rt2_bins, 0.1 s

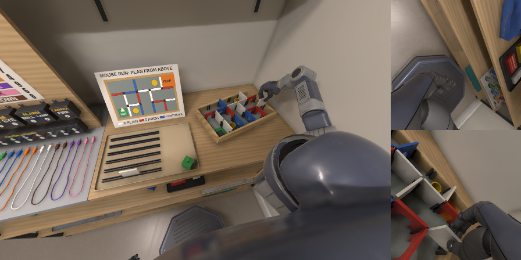R 488 -660 966, 2 -18 -98, 99 12 0, 4, tips 15 37 124, 24 56 125, 7 55 126, -10 41 64, -21 39 58. L 98 250 686, 6 -99 -14, -40 -15 90, 96, tips 15 12 123, 21 -106 124, 4 -106 125, -13 -107 122, -28 -104 102. Base. Head -25 52. Camera 99 -33 1466, 55 -26 -79, -42 -91 0

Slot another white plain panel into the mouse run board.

0 128 129 126 126 127 128 254 128 128 128 128 128 128 128 128 128 128 128 128 128 128 128 128 128 128 128 128 128 0 128 128 128 128 128 128 128 128 128 128 128 128 128 128 128 128 128 128 128 128
